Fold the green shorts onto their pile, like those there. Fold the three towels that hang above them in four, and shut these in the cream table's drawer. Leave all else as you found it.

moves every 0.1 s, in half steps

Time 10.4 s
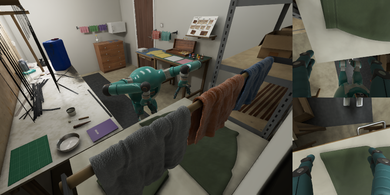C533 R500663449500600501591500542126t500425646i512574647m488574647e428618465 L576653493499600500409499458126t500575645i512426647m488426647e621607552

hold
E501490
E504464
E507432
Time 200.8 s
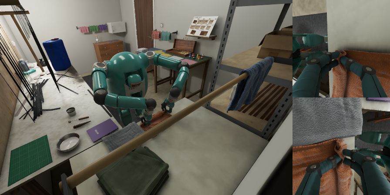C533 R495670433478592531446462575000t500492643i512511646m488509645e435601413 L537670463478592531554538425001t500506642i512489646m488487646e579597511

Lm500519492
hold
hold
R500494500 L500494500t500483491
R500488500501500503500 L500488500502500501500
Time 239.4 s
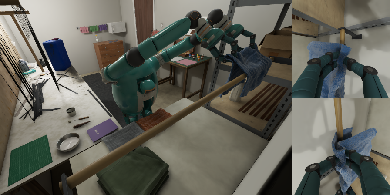C533 R597542392566559455464579550000t500491643i512507646m488507645e492542409 L632542417566559455536421450000t500510643i512492645m488493646e597543510

hold
hold
L502502501
hold
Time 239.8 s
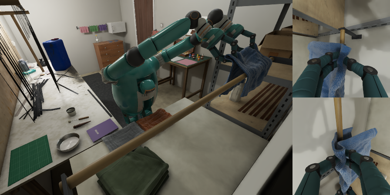C533 R597542392566559455464579550000t500491643i512507646m488507645e492542409 L632542418566559455536421450000t500510643i512492645m488493646e597543510

hold
hold
hold
hold
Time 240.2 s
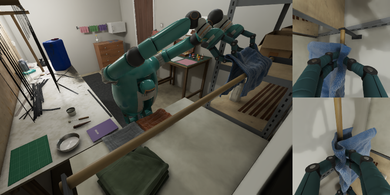C533 R597542392566559455464579550000t500491643i512507646m488507645e492542409 L632542418566559455536421450000t500510643i512492645m488493646e597543510

B499500500
B493503497
R499498502 B482510491
L497496507 B469517485
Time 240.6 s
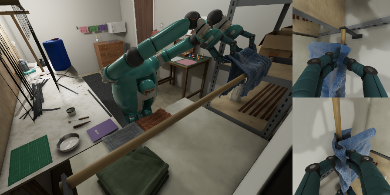C533 R595543392566560454464578551000t500491643i512507646m488507645e490542412 L631543418566560454536422449000t500510643i512492645m488493646e596543512

B458522481
B451526478
B447529475
B447529475
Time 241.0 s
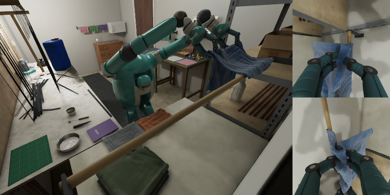C533 R583542410563559450468579553000t500491643i512507646m488507645e480542434 L620542433563559450532421447000t500510643i512492645m488493646e592543527

B450527476
B457523479
B466518484
B477512490
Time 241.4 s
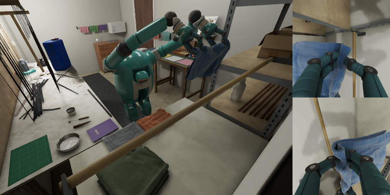C533 R573541426560559446471579554000t500491643i512507646m488507645e472542456 L612541446560559446529421446000t500510643i512492645m488493646e590543541

hold
hold
hold
hold
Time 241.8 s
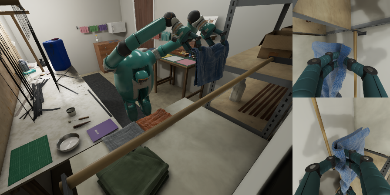C533 R572542425559560446472578555000t500491643i512507646m488507645e471542458 L611542446559560446529421445000t500510643i512492645m488493646e589543543

hold
hold
hold
hold
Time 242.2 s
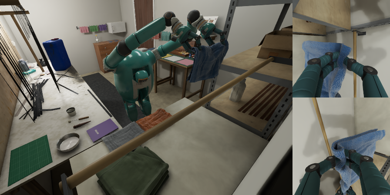C533 R572542427559559445472579555000t500491643i512507646m488507645e471542458 L611542447559559445528421445000t500510643i512492645m488493646e589543543

hold
hold
R499500502 L499500502
hold
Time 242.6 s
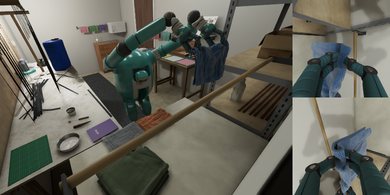C533 R572542427559559445472579555000t500491643i512507646m488507645e471542458 L611542447559559445528421445000t500510643i512492645m488493646e589543543

R501502498
hold
hold
hold
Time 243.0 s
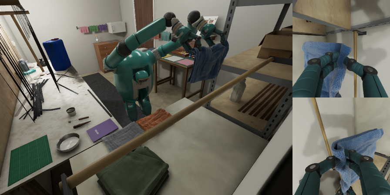C533 R572542426559559445472579555000t500491643i512507646m488507645e471542458 L611542447559559445529421445000t500510643i512492645m488493646e589543543

hold
hold
hold
hold
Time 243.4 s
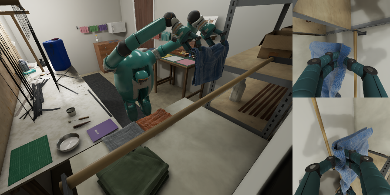C533 R572542426559559445472579555000t500491643i512507646m488507645e471542458 L611542447559559445528421445000t500510643i512492645m488493646e589543543

hold
hold
R499506504502500501500 L498504506502500501500
R496514507503500503500 L495514511504498501500
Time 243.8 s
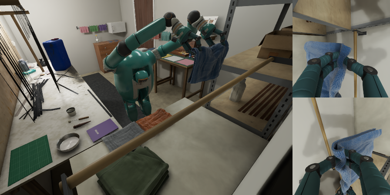C533 R572543427559560446471578555000t500491643i512507646m488507645e471542458 L611542447559560446529422445000t500510643i512492645m488493646e590543543

R493526515505498506500 L492526520507496504500
R491536522508496509500 L487538529511496505500
R489550528512496510500 L482552538514494508500
R490560534515498513500 L480562544516492509500
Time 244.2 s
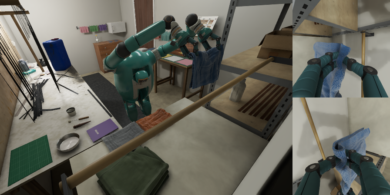C533 R570550431557566450466573559000t500491643i512507646m488507645e470544456 L608550453559566452533427441000t500510643i512492645m488493646e592545546

R489566536516496515500 L480566546518492510500
R488566538516496515500 L482566547520492510500
R487566536517496513500 L482566545519492512500
R490564534517496513500 L485566543519490512500
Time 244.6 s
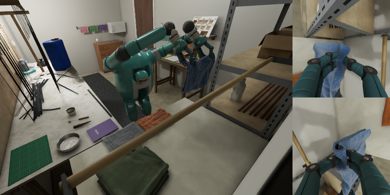C533 R568565439550577460457562566000t500491643i512507647m488507645e470549452 L604565464556575465542438434000t500509643i512491645m488493646e595548550

R491564531516496515500 L486564540520490510500
R493564531516496515500 L487564536520492510500
R493562529514496515500 L490562533518494510500
R495560530515496513500 L493560531516496509500e507506512
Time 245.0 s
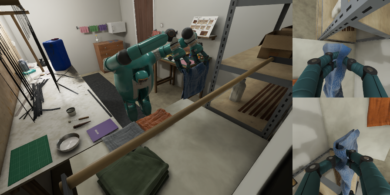C533 R565579446542586471449549571000t500491643i512507647m488507645e471554451 L601579472552583480550451429000t500509643i512491645m488493646e597552551

R494560527513500512500 L493560531516496511500e503496518
R494560525513500512500i500481490 L493558529514498510500e506502516
R496560526514500510500 L496558528514500510500
R497558524514500510500 L496560526514500510500
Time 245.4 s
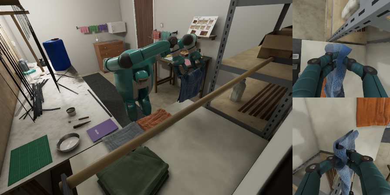C533 R564592452535592480445537575000t500491643i512507647m488507645e473560450 L600592479546588489554463425000t500509643i512491645m488493646e599553554

R497556522511500512500 L497556524514500510500
R497556522511500512500 L497554524514500510500
R497554522512502510500 L500554521512500510500
R499550518512502510500 L501552519512500510500
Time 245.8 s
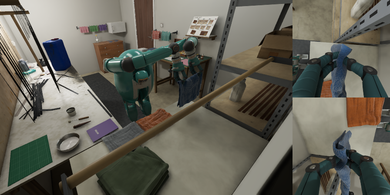C533 R563604457527595488443526578000t500492643i512507647m488507645e476566450 L599604484539592498557474422000t500509643i512491645m488493646e601557556

R499544516510500509500 L500542515510500507500
R500534513508500507500 L501534511508500507500
R500522508505500504500 L500522506507500504500
R501514504503500503500 L501514502
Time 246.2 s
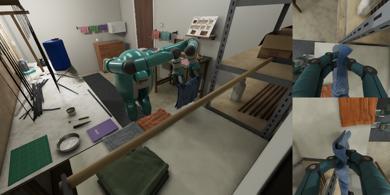C533 R563612460522597494442518580000t500492643i512507647m488507645e478570450 L600612487535594504558482420000t500509643i512491645m488493646e602560556

R499506502
hold
hold
hold
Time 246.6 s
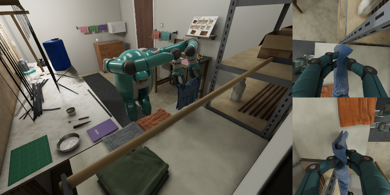C533 R563613461521598494442517580000t500492643i512507647m488507645e478570450 L600613487535594505558482420000t500509643i512491645m488493646e602561555

hold
hold
L498500499
hold
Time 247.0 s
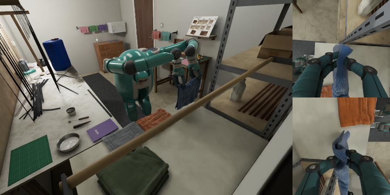C533 R563613460521598494442517580000t500492643i512507647m488507645e478570450 L600613487535594505558482420000t500509643i512491645m488493646e602561555

hold
hold
hold
hold
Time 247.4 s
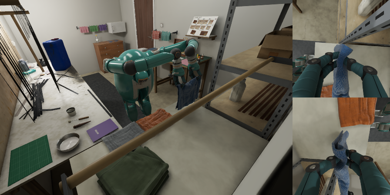C533 R563613460521598494442517580000t500492643i512507647m488507645e478570450 L599613487535594505558482420000t500509643i512491645m488493646e602561555

hold
E507499
E529498
E561496
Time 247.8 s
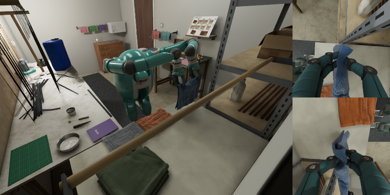C533 R563613460521598494442517580000t500492643i512507647m488507645e478570450 L599613487535594505558482420000t500509643i512491645m488493646e602561555

E587494
E597493
E585494
E556496
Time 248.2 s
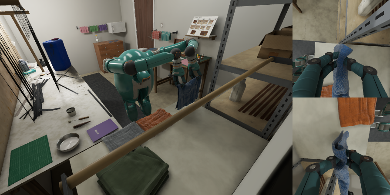C533 R563613460521598494442517580000t500492643i512507647m488507645e478570450 L599613487535594505558482420000t500509643i512491645m488493646e602561555

hold
hold
hold
hold
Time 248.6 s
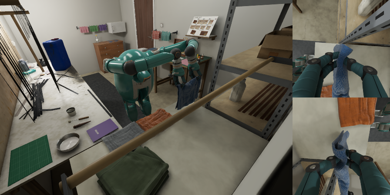C533 R563613460521598494442517580000t500492643i512507647m488507645e478570450 L599613487535594505558482420000t500509643i512491645m488493646e602561555

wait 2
R503500497 L503500497
R506502492499500499500 L506502492
R510504485 L512504486500500497500
R513506479499500496500 L514504480499500496500
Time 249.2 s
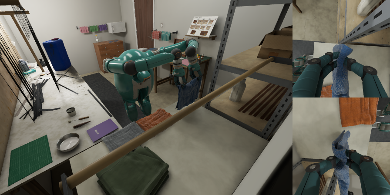C533 R564613459522597494442518580000t500492643i512507647m488507645e479571451 L601613485536593505558482420000t500509643i512491645m488493646e602561554

R517508475499498493500 L519508473500500494500
R520512469499498493500 L522514471499500493500
R522518468499498493500 L523518469499500493500
R522520471499500493500 L522518471499498493500
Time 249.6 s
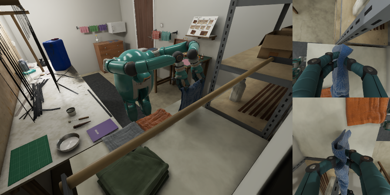C533 R569616453527596493442522579000t500492643i512507647m488507645e479573451 L605616479540592504557479421000t500509643i512492645m488493646e601563549

R519520473499500493500 L520520472499498493500
R517522475499498493500 L517522475499500493500e495504480
R517528475497498494500 L517526475497500494500
R516532476497500497500 L517530475496500496500
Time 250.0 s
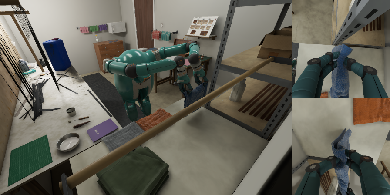C533 R573621447531595493443525578000t500492643i512507647m488507645e480577451 L609621473544590504557475421000t500509643i512492645m488493646e600565544

R514534480496500499500 L516534482494500497500
R510536487496500499500 L509536489
R500534500496502499500 L500536500497502500500
R491532511497502500500 L491532511496502501500
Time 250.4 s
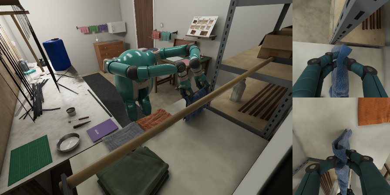C533 R575628444532594490444528578000t500492643i512507647m488507645e481581451 L611628470545589501556473422000t500509643i512492645m488493646e600569543

R484530521497500503500 L486530522497500503500
R480528528499500504500 L480528528499502504500
R480528531499502504500 L478528529499502504500
R481528529 L480528528499500504500
